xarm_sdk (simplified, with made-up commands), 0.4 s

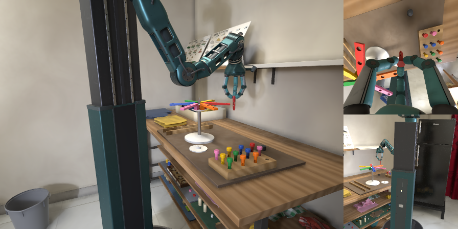R 236 410 279, 1 -1 -100, 33 -94 1, 14, tips 0 -15 151, 14 8 151, -14 8 151. Base. Camera 649 -476 401, -66 72 -21, 74 67 -3
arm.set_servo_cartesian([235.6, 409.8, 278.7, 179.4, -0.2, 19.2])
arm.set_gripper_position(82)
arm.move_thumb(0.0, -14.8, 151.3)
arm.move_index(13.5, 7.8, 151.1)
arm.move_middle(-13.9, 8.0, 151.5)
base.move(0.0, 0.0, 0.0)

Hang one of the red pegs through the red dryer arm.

arm.set_servo_cartesian([155.5, 451.6, 310.1, 180.3, 0.8, 28.8])
arm.set_gripper_position(0)
arm.move_thumb(0.0, 0.3, 143.3)
arm.move_index(-5.5, -3.2, 139.1)
arm.move_middle(5.7, -3.5, 139.0)
